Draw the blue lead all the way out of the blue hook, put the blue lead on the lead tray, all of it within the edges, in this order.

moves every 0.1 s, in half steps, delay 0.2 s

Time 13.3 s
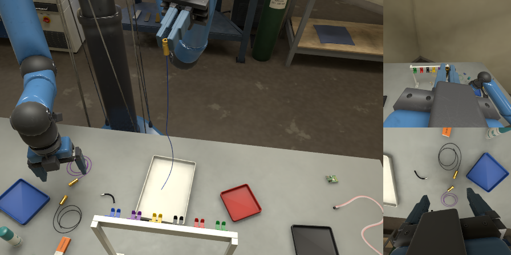C550 R416673349500600500403500477094e387639420 L488571358465526410407500537010e498631435

L513556488
L532566496
L548570508
L540572535
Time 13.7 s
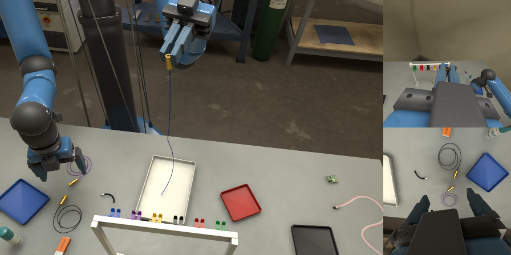C550 R416673349500600500403500477094e387639420 L490579356464527411407500538010e496635441

L518574559
L480572559
L447568543
L424566512
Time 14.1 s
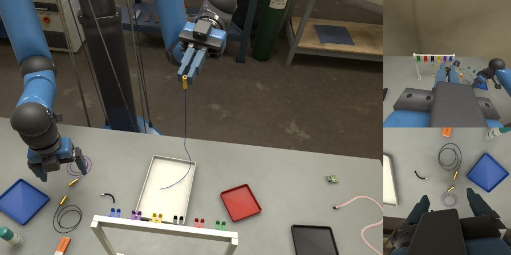C550 R416673349500600500403500477094e387639420 L497596362464526411407500537010e493644456

L421566482
L428564455
L442560437
L459558422
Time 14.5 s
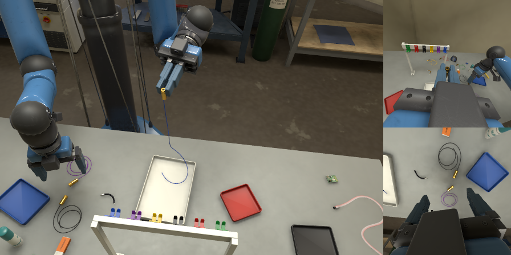C550 R415673349500600500403500477094e387639420 L483610366464526410407500537010e481650471

L475556413
L493554411502500499500
L510554411504498499500
L531556413510498497500
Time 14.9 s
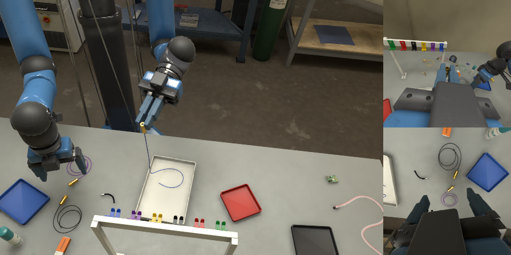C550 R416673349500600500403500477094e387639420 L473624350464526411407500538010e478649469

L548558423515500494500
L568562445522500490500
L581566469528498489500
L582562497532498488500
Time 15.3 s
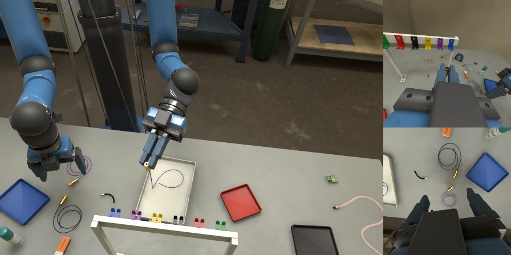C550 R416673349500600500403500477094e387639420 L478637331464533413407500538010e482645455

L573560526534500487500
L558558549536500486500
L541556562535500485500
L524554568535500485500
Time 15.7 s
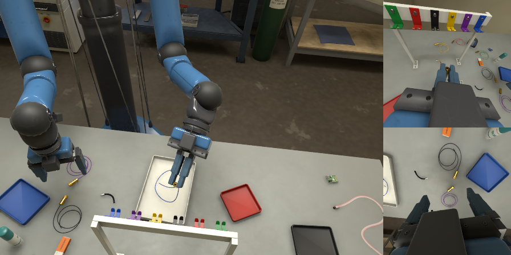C550 R416673349500600500403500477094e387639420 L495651330469555423407500538010e488641448

L507554573536498486500
L490554571536498486500
L474554565535500485500
L456554553535502485500
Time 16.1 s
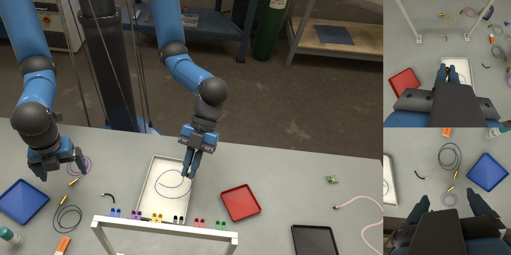C550 R416673349500600500403500477094e387639420 L501664344476576440407500537010e488643451

L442556538536500486500
L432560518536500486500
L428562494534500487500
L436562469532500488500
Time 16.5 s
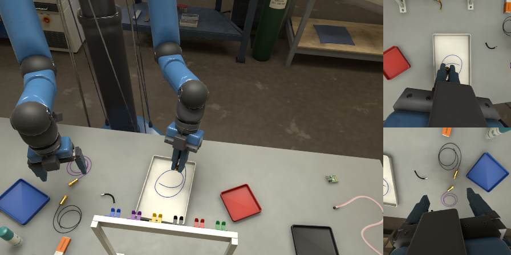C550 R416673349500600500403500477094e387639420 L493676356485592463407500537010e483644453

L448558452528500489500
L469550446523500492500
L490540453517500493500
L505530470511500495500
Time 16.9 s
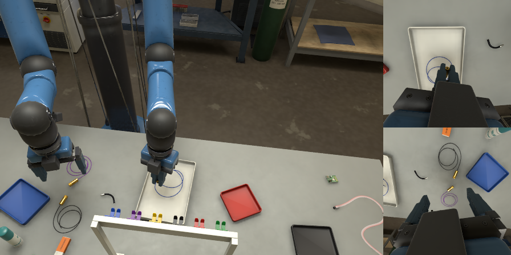C550 R416673349500600500403500477094e387639420 L479690351495599486407500537010e477637438

L513522488507500496500
L512518497
L504516499
L500510500
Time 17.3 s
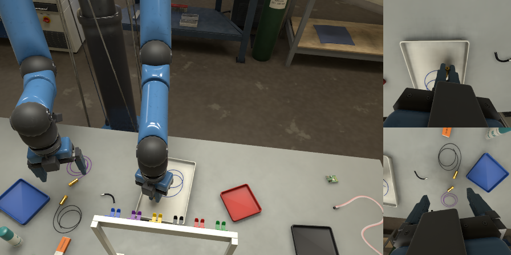C550 R416673349500600500403500477094e387639420 L479698344499600497407500537010e476626424

hold
hold
hold
L501500502500500500516
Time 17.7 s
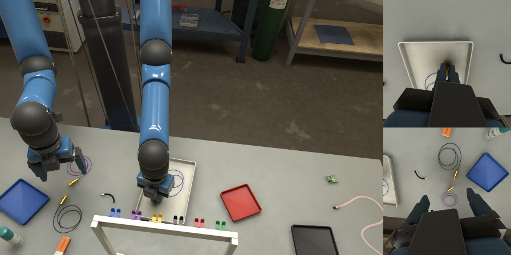C550 R416673349500600500403500477094e387639420 L479700344499600497407500537010e477625424

hold
hold
hold
hold
hold
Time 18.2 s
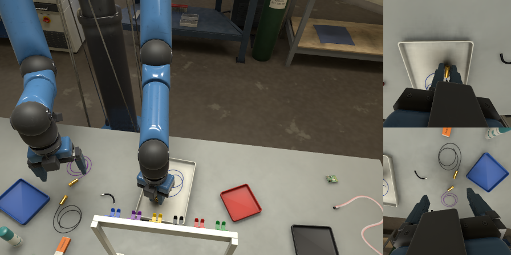C550 R416673349500600500403500477094e387639420 L479700344499600497407500537026e477625424

L500496500
L500488500
L501478502500500500503
L503462505
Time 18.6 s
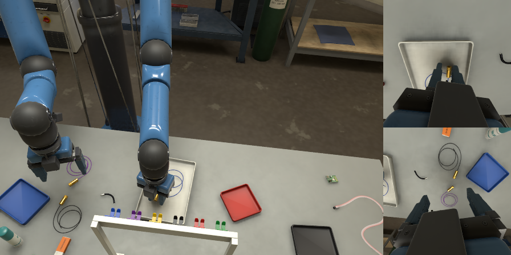C550 R416673349500600500403500477094e387639420 L479699344499600497407500537026e477625424

L504450509500500500511
L506446515498500501500
L508444523495500503519
L514442538491500504500
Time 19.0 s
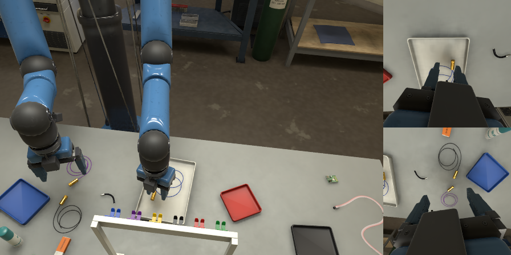C550 R416673349500600500403500477094e387639420 L480691345499600497407500537037e477628426

L520440551487500505524
L523438558485500506500
L523440556487500505518
L519448549489500507500
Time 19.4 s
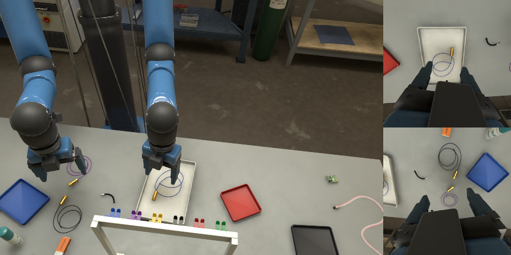C550 R416673349500600500403500477094e387639420 L483677354496599488407500537076e478636437

L515458540491500504505
L511470528493500504500
L507480519
L504490509498500501500
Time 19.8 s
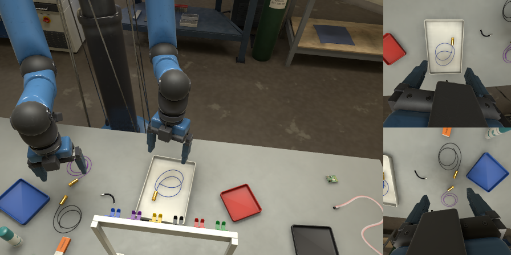C550 R416673349500600500403500477094e387639420 L487667364492597479407500537094e480642447

hold
hold
hold
hold
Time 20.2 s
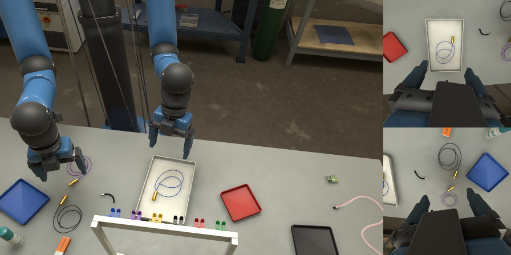C550 R416673349500600500403500477094e387639420 L488665365491597478407500537094e481643449

hold
hold
hold
hold
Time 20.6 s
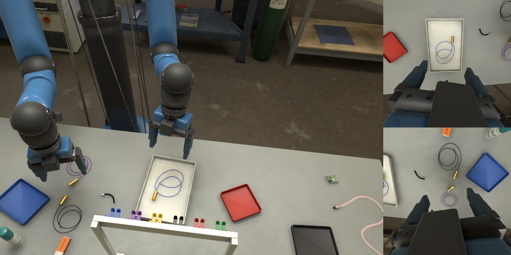C550 R416673349500600500403500477094e387639420 L488665365491597478407500537094e481643449

hold
hold
hold
hold
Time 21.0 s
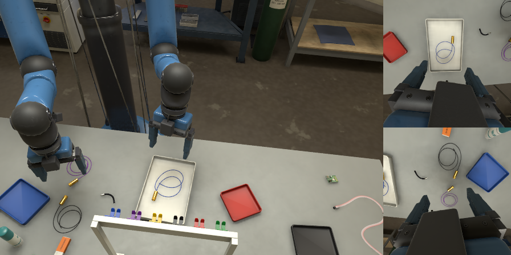C550 R416673349500600500403500477094e387639420 L488665365491597478407500537094e481643449

done
